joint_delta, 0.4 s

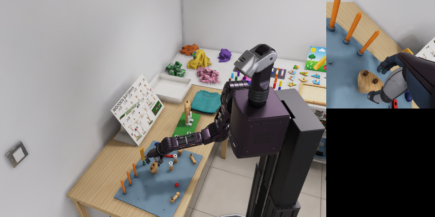R joints 3 16 -4 80 -9 -53 42, 458 -288 86, 0 -1 -100, 85 -52 0, 49, tips 12 8 104, 20 70 106, 5 70 105, -9 34 55, -19 34 49. Torso joints 851. Base. Camera 392 758 1335, -1 -77 -63, -99 8 -8

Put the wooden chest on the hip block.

R512489498440482548512491t500506500i500496500m500496500r500500500l501500501 B500500500
